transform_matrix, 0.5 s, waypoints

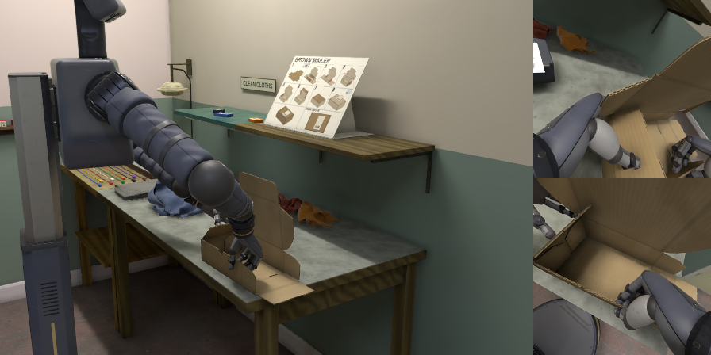R 374 -161 43, -40 26 -88, 91 22 -34, 0, tips 15 37 123, 20 50 124, 5 52 122, -11 54 119, -27 51 109. L 442 21 96, 6 -87 -49, -96 -19 20, 95, tips 14 9 123, 21 -101 125, 4 -101 125, -12 -102 122, -28 -101 104. Base. Camera -126 -1492 651, 40 89 -24, 91 -41 0
right matrix: -0.109 0.911 -0.397 0.374 0.939 0.225 0.259 -0.161 0.326 -0.345 -0.880 0.043; gripper: 0.000; thumb: 0.015 0.037 0.123; index: 0.020 0.050 0.124; middle: 0.005 0.052 0.122; ring: -0.011 0.054 0.119; little: -0.027 0.051 0.109
left matrix: 0.267 -0.962 0.064 0.442 -0.461 -0.186 -0.868 0.021 0.846 0.202 -0.493 0.096; gripper: 0.095; thumb: 0.014 0.009 0.123; index: 0.021 -0.101 0.125; middle: 0.004 -0.101 0.125; ring: -0.012 -0.102 0.122; little: -0.028 -0.101 0.104
base: 0.000 0.000 0.000

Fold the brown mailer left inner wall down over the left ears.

right matrix: -0.106 0.906 -0.409 0.374 0.940 0.226 0.256 -0.162 0.324 -0.358 -0.876 0.036; thumb: 0.019 0.068 0.107; index: 0.019 0.032 0.116; middle: 0.005 0.048 0.121
left matrix: 0.505 -0.757 0.414 0.444 -0.422 -0.635 -0.647 0.025 0.753 0.151 -0.640 0.075; gripper: 0.082; thumb: 0.016 0.006 0.125; ring: -0.013 -0.102 0.122; little: -0.028 -0.100 0.104
